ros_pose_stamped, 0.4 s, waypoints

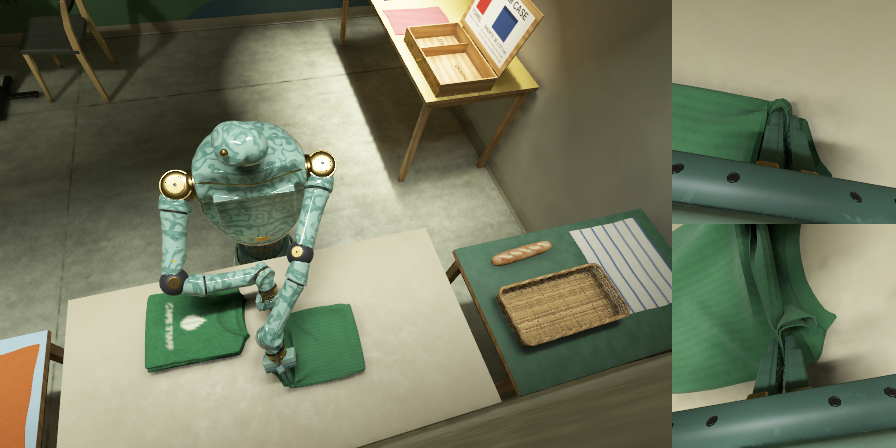R 454 18 837, 58 19 -79, -3 -97 -25, 5. L 675 13 835, 58 19 -79, -2 -97 -25, 4. Base. Camera 904 15 2293, -48 18 -86, 23 97 8
right_pose: {position: {x: 0.4544, y: 0.0177, z: 0.8368}, orientation: {x: -0.945, y: 0.051, z: -0.302, w: 0.115}}
right_gripper: {position: 0.0048}
left_pose: {position: {x: 0.6746, y: 0.0134, z: 0.8353}, orientation: {x: -0.945, y: 0.049, z: -0.300, w: 0.118}}
left_gripper: {position: 0.0042}
base: {forward: 0.0000, left: 0.0000, turn_left: 0.000}

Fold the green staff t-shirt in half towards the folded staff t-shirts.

right_pose: {position: {x: 0.4545, y: 0.0171, z: 0.8373}, orientation: {x: -0.946, y: 0.047, z: -0.299, w: 0.115}}
right_gripper: {position: 0.0448}
left_pose: {position: {x: 0.6746, y: 0.0134, z: 0.8353}, orientation: {x: -0.946, y: 0.051, z: -0.297, w: 0.118}}
left_gripper: {position: 0.0442}
base: {forward: 0.0000, left: -0.0001, turn_left: 0.000}
